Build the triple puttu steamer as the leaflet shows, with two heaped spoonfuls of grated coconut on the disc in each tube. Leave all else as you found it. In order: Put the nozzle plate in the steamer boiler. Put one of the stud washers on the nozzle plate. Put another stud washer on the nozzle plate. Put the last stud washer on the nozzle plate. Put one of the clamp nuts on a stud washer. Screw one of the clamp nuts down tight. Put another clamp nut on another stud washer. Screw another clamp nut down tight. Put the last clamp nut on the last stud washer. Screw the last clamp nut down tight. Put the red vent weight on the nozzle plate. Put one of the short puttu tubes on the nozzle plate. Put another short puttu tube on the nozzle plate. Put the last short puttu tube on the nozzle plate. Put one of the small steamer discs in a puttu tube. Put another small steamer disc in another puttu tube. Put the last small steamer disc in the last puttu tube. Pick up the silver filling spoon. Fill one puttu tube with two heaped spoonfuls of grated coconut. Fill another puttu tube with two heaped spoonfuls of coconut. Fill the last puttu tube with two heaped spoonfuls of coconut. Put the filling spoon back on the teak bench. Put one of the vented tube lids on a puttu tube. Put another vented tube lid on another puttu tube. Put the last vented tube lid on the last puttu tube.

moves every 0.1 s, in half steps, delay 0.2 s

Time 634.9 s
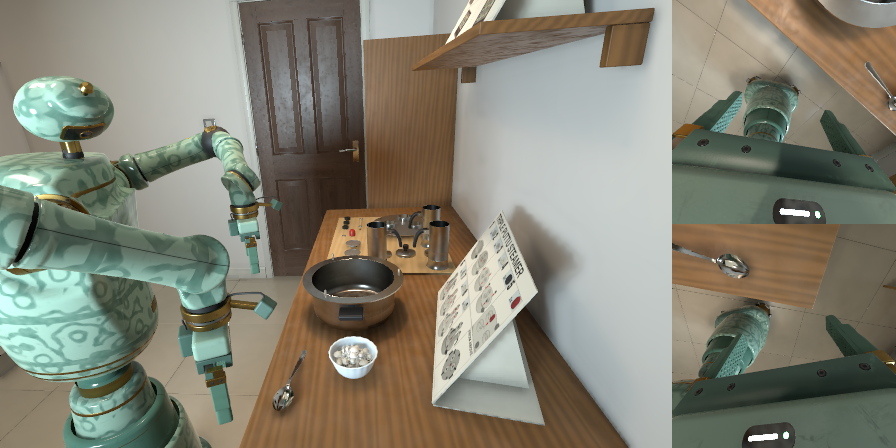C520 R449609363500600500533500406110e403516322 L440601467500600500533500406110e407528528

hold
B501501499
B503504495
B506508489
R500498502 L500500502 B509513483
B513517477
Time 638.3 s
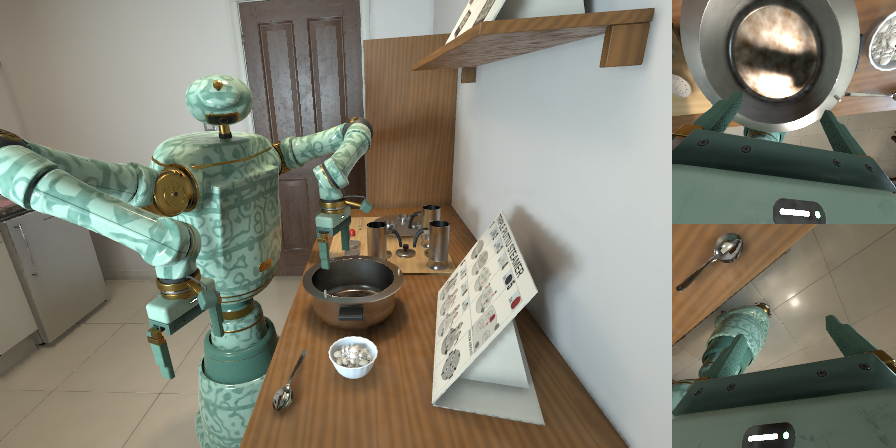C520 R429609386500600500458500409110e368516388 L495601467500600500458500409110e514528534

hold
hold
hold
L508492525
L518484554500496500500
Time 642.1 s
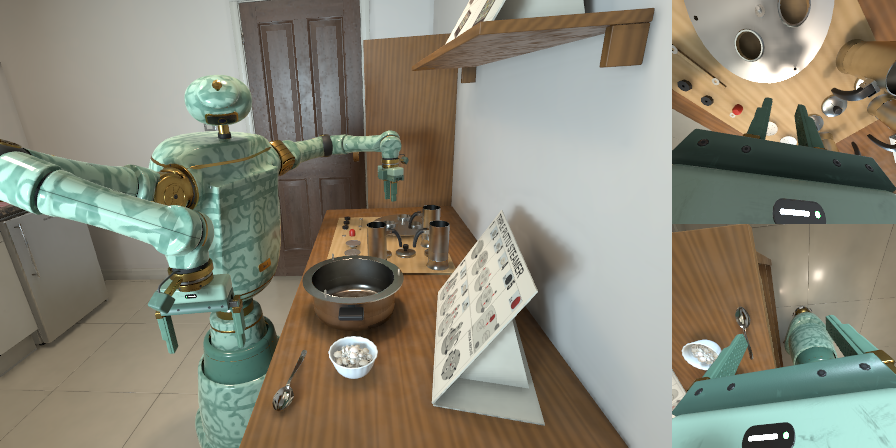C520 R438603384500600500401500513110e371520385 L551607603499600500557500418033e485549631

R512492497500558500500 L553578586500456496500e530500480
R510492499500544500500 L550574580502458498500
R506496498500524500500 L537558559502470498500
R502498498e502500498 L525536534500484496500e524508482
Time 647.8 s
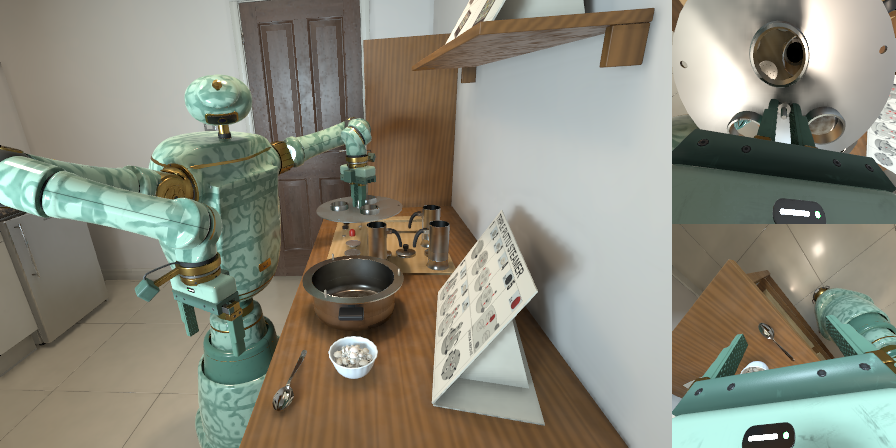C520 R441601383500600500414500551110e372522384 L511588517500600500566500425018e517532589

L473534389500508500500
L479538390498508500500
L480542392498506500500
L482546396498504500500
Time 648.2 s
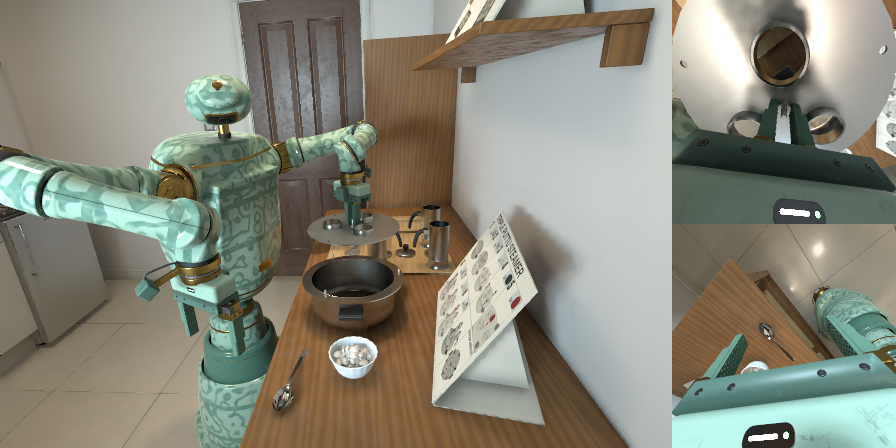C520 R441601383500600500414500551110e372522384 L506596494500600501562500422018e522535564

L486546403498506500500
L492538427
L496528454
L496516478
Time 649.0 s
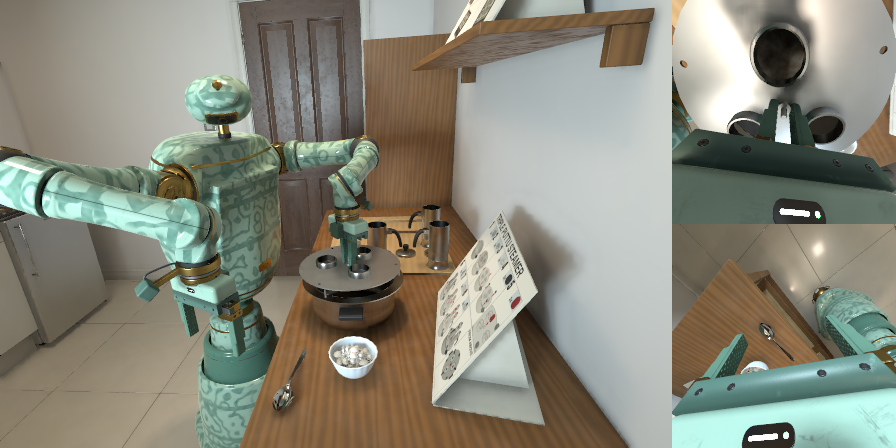C520 R441601383500600500414500551110e372522384 L504609471500600500559500420018e519543541

hold
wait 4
L498494502
hold
hold
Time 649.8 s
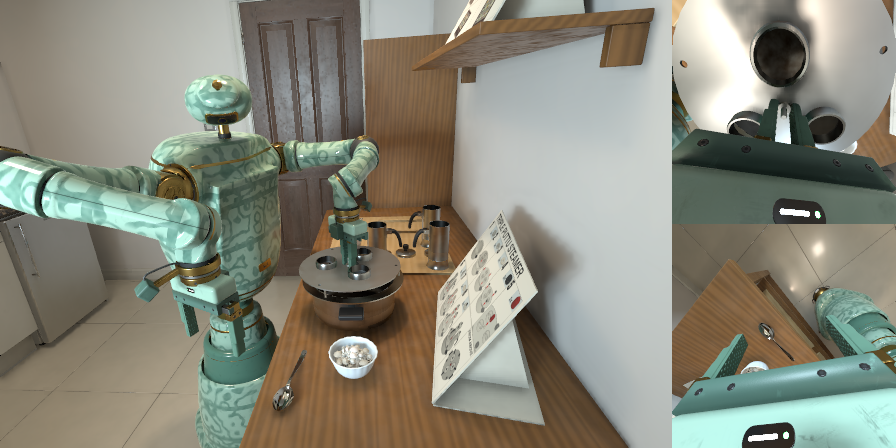C520 R441601383500600500414500551110e372522384 L503609471500600500559500419018e519543540

hold
L508502497500494502500
L515506493500490502500
L510504495500492502500
hold
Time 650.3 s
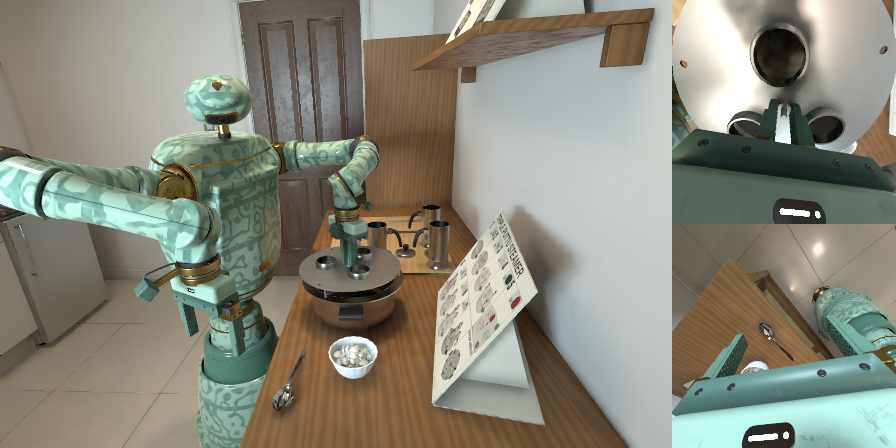C520 R441601383500600500414500551110e372522384 L505609471499600500562501421018e519544540

hold
hold
hold
hold
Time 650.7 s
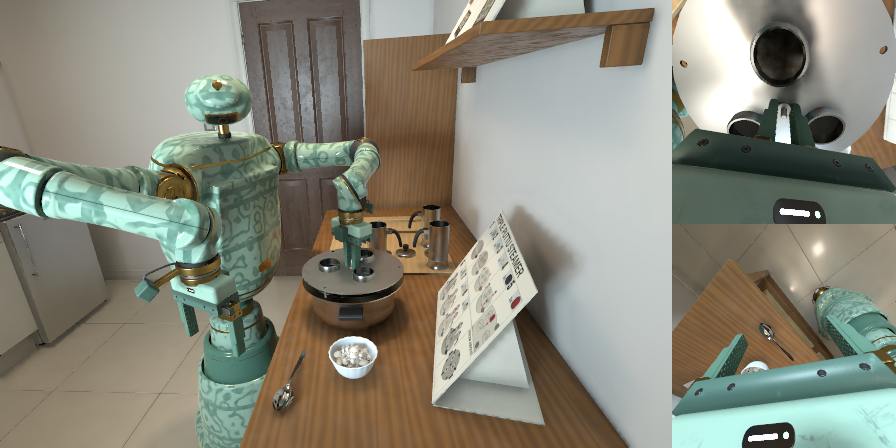C520 R441601383500600500414500551110e372522384 L505610470499600500563501423018e519544540

hold
L498504502
L498510502500500498500
L498508502
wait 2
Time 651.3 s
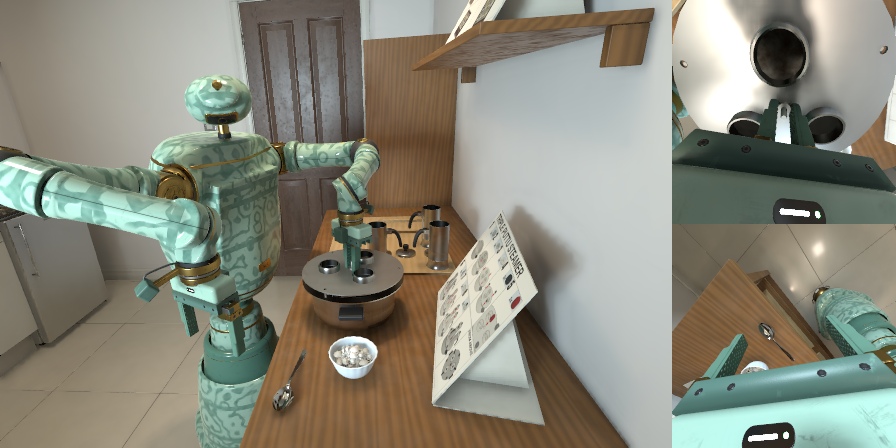C520 R441601383500600500414500551110e372522384 L505612470500600500563500423018e519545540

hold
L498504502
L498512502
L500516500
L500512500
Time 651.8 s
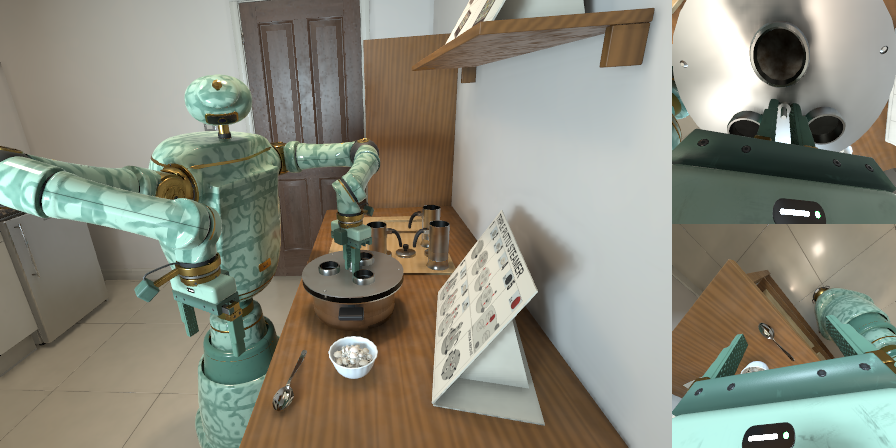C520 R441601383500600500414500551110e372522384 L505614470500600500563500423018e519547540

L498506500
L498500502
hold
hold
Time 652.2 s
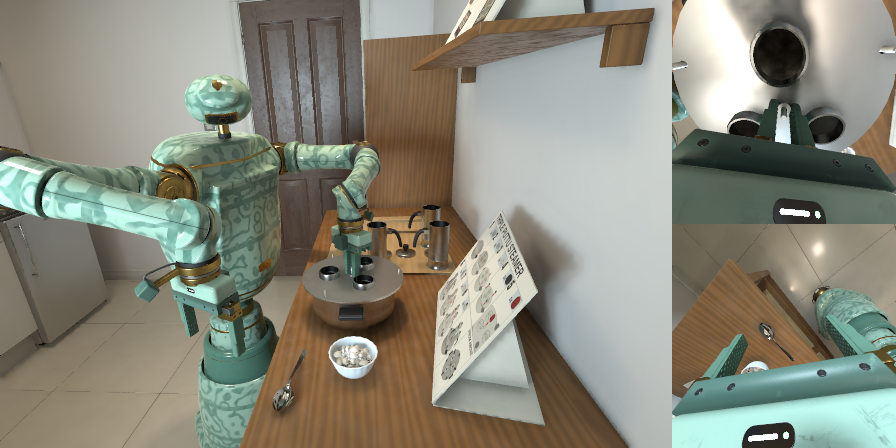C520 R441601383500600500414500551110e372522384 L505616470500600500563500423018e519548540

L500500502500500500514
hold
hold
L500500500
hold
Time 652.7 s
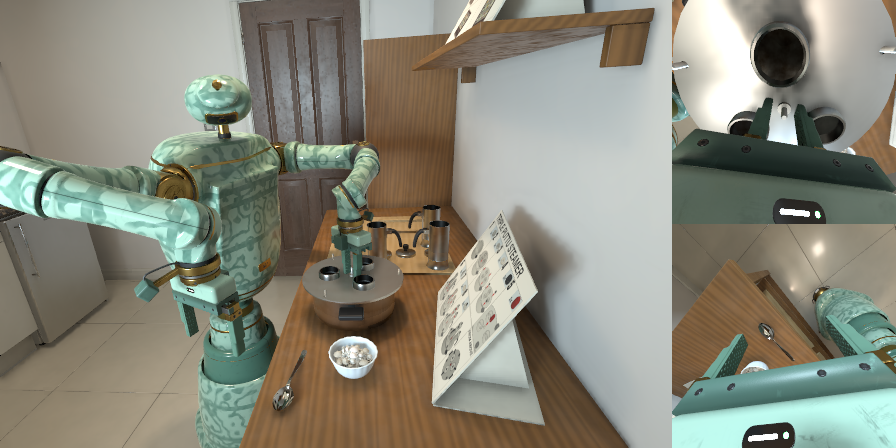C520 R441601383500600500414500551110e372522384 L505616470500600500563500423031e519548540

hold
L500468500
L502438506500496500503
L507432533500486500500
L515446565500472500500
L527458594500462500500
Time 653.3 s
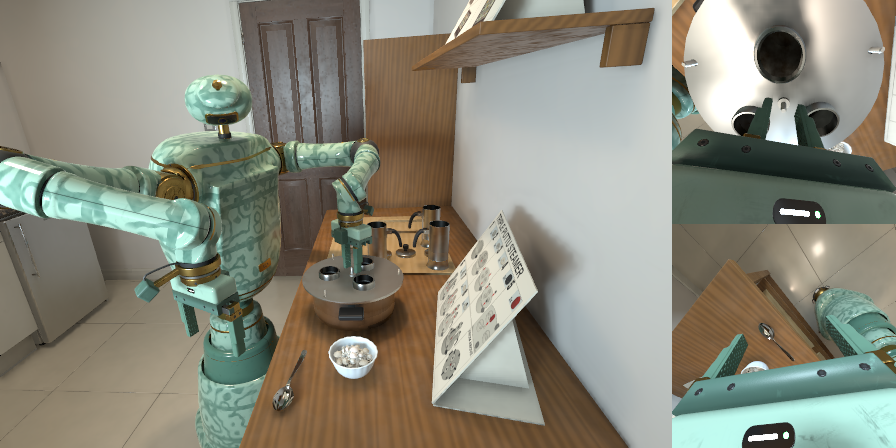C520 R441601383500600500414500551110e372522384 L506608471500600500565500424034e520542543

L531466613500456500500
L533474621502454500500
L532480625502452500500
L532484623502454500500
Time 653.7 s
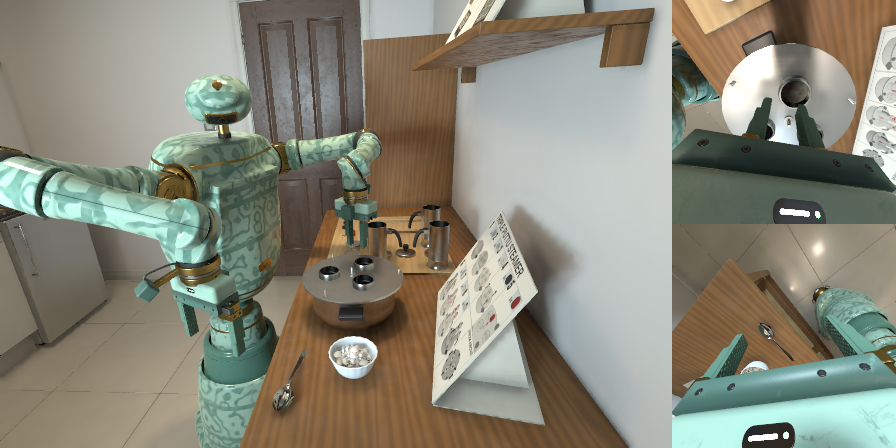C520 R441601383500600500414500551110e372522384 L511599492500600499584499446034e522538567

L532488625502454500500
L534492627502452500500
L534494625502452500500
L532498623502454500500
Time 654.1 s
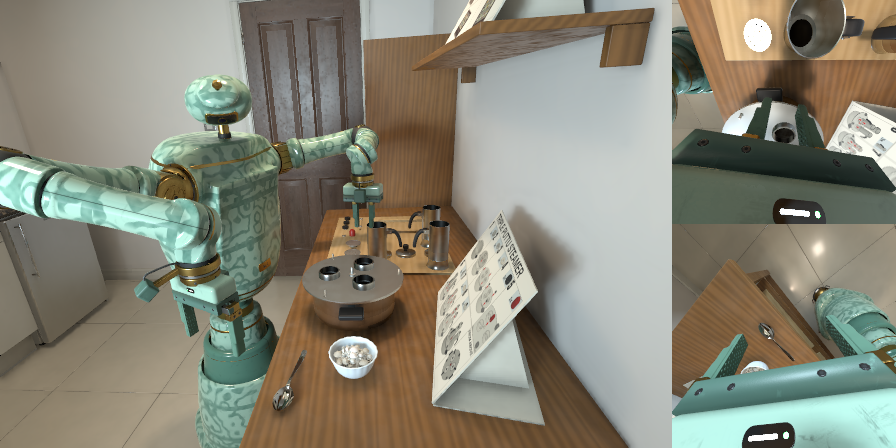C520 R441601383500600500414500551110e372522384 L519596521500600499598499481034e517539594

L532504625502454500500
L534512625502452500500
L534520625502452500500
L531534617502454500500
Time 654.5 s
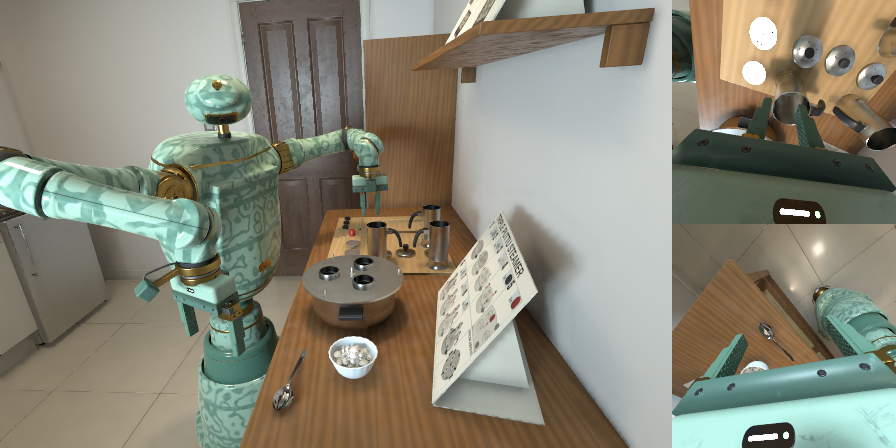C520 R441601383500600500414500551110e372522384 L526597547500600499599500515034e503542616

L526544600502458500500
L520548572502466500500
L513544541502476500500
L505526516
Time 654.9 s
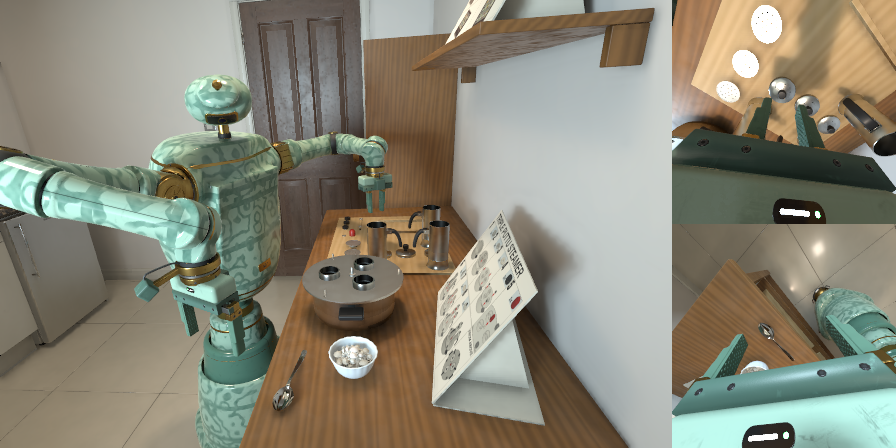C520 R441601384500600500414500551110e372522384 L531605568500600500590500544034e491548627

hold
hold
hold
B500498504
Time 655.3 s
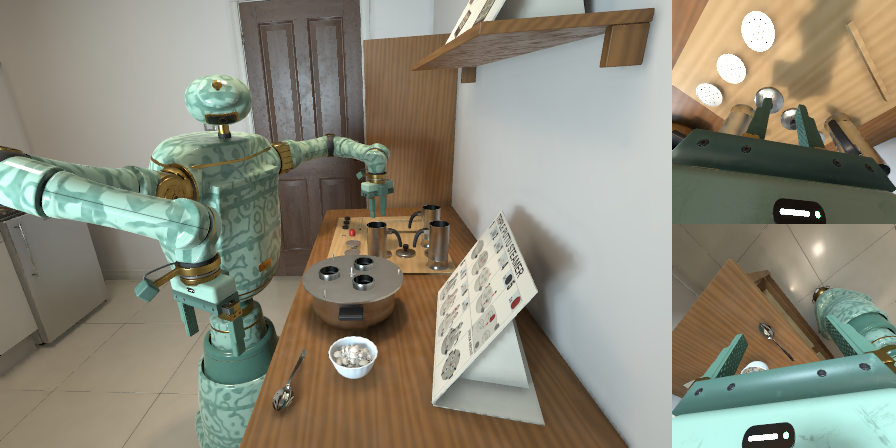C520 R441601383500600500414500551110e372522384 L532608570500600500588500548034e490548628

B502491516
B504481533
B505472549
B507465561
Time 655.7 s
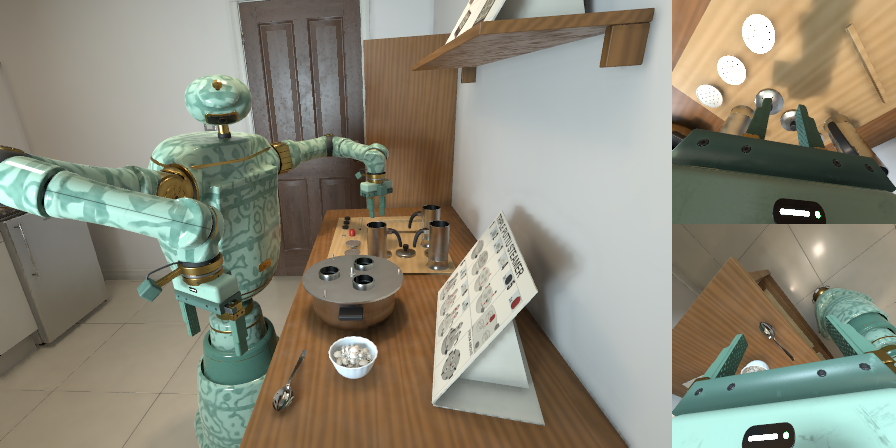C520 R444600383500600500412500548110e378522379 L529609572500600500586500551034e484548628

L498498500 B508462568
B508462568
B507464563
B506469554
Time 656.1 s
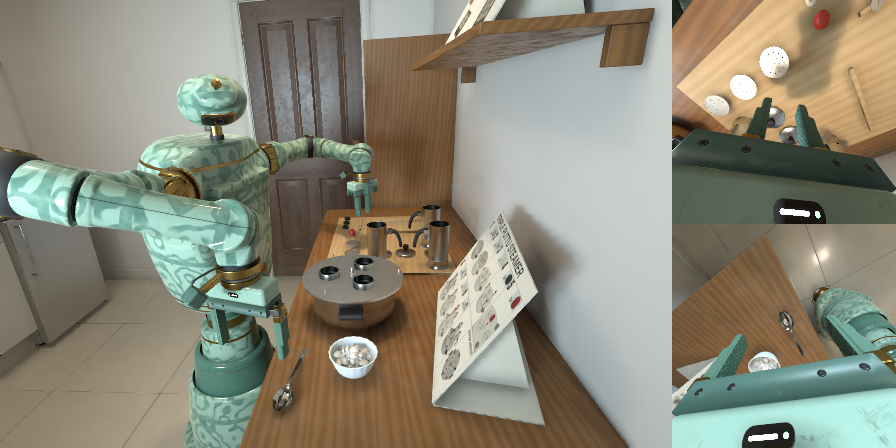C520 R465601377500600500405500532110e401522361 L514608579500600500576500566034e458548626

B505477541
B503487523
hold
hold
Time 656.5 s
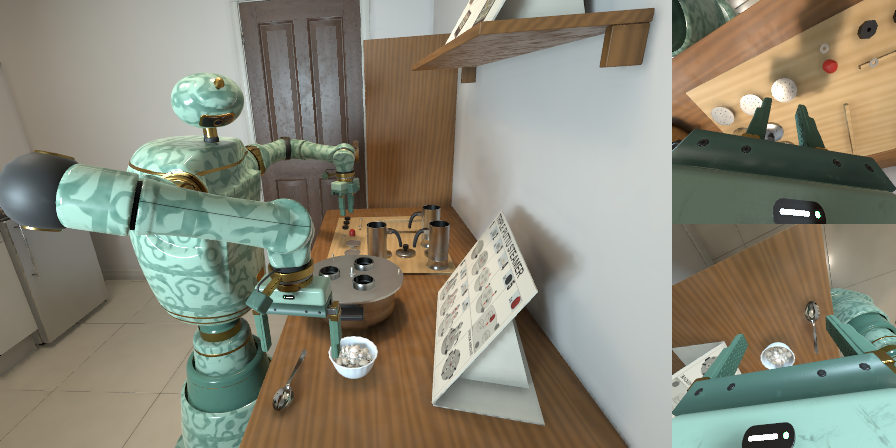C520 R482601375500600500402500517110e418522352 L501608582500600500565500576034e441548622

R498498502500500500500
hold
hold
R500504500 L500504500
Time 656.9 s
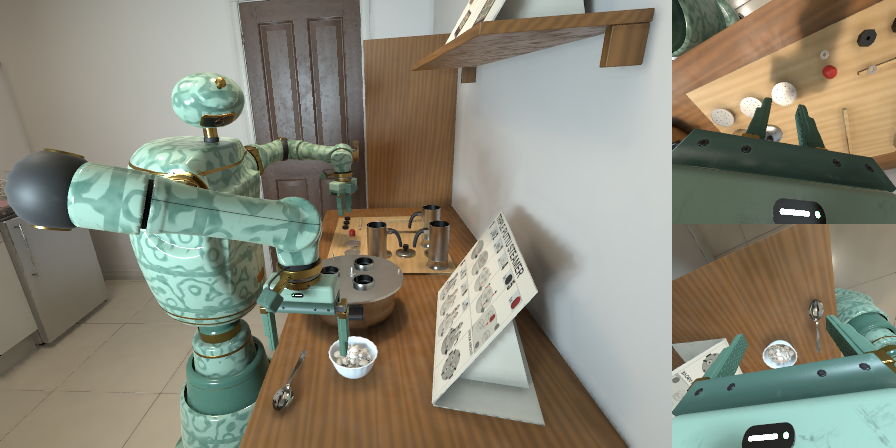C520 R483601376500600500401500517110e418522352 L501608582500600500565500576034e441548622

R500516500e507498507 L500518500e502526500
R500534500e511502511 L500536500e502550500
R502544500e513512511 L500546500500500502500e502556502
R502540500e509518509 L500540500e500546502
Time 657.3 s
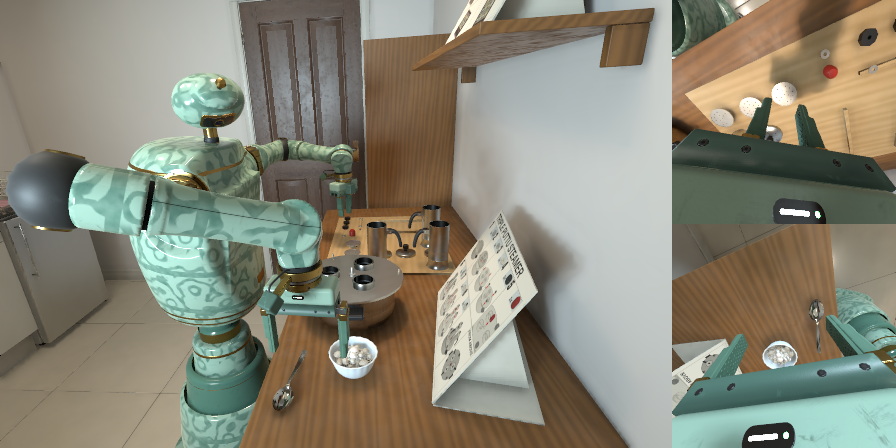C520 R482605376500600500401500517110e420522353 L501612582500600500565500576034e442553622

R498528500e503516508 L498528500e498538502
Re499504508 L496512500500500498500e496522502
L498500500
hold
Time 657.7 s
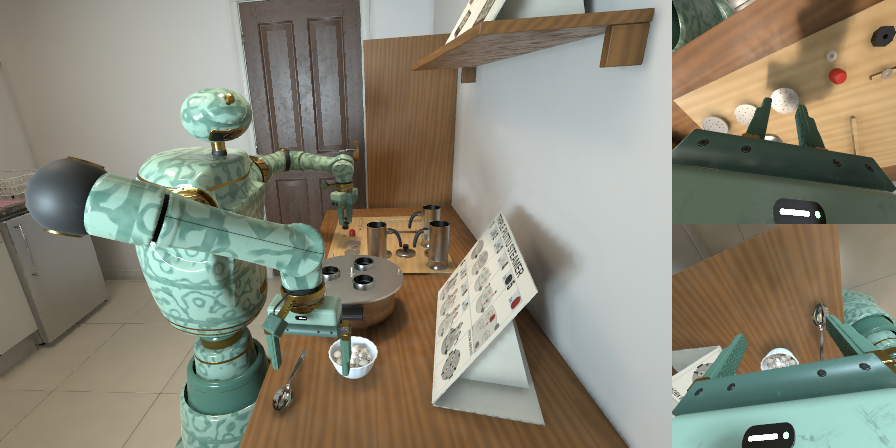C520 R483611376500600500402500517110e421525355 L501619582499600500565500576034e442561622

R498500500
hold
L500498504
L499492518498498500500
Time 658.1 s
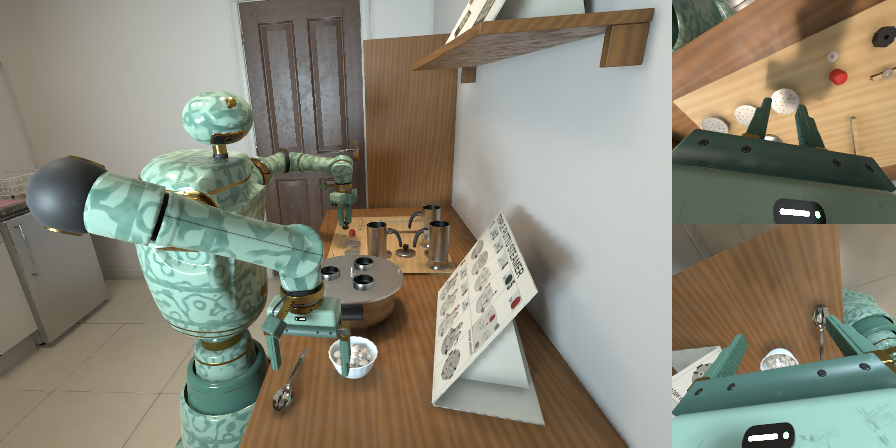C520 R483611376500600500401500517110e421525355 L501619582500600501565500576034e441561622

L497492536498494500500
L495518560500480500500
L494548580500466500500
L491566584500460500500
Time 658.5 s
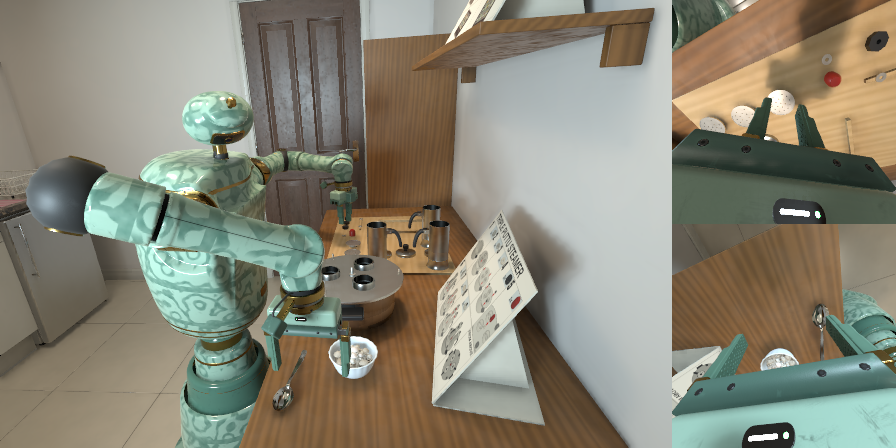C520 R483611375500600500401500517110e421525355 L501619590500600500560500580034e437559623

L492568576500462500500
L496554554500474500500
L497534532500486500500
L499520516
